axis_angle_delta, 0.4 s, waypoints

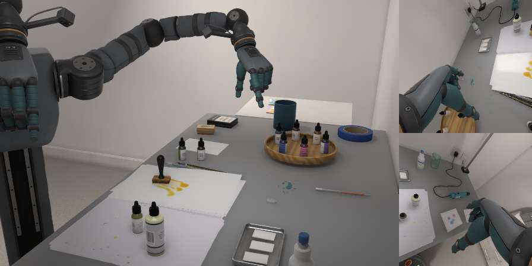R 380 46 265, 0 0 -100, 100 0 0, 81, tips 15 -12 123, 17 106 124, 4 61 109, -12 63 114, -26 77 109. L 195 590 212, 0 0 -100, -100 0 0, 72, tips 15 12 123, 16 -105 124, 6 -44 74, -10 -40 67, -21 -39 60. Camera 1082 43 470, -86 39 -33, 41 91 0

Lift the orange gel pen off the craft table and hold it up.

right position: 0.0 0.0 0.0; rotation: 0.66 -0.75 0.08 0.1; gripper: 7.2; thumb: 0.0 0.0 0.0; index: -0.2 0.0 0.0; middle: 0.2 -1.8 -3.4; ring: 0.3 -2.4 -4.4; little: 0.4 -3.9 -4.6
left rotation: 0.71 -0.70 -0.06 0.1; gripper: 7.2; thumb: 0.0 0.0 0.0; index: 0.0 0.0 0.0; middle: 0.0 0.0 0.0; ring: 0.0 0.0 0.0; little: 0.0 0.0 0.0
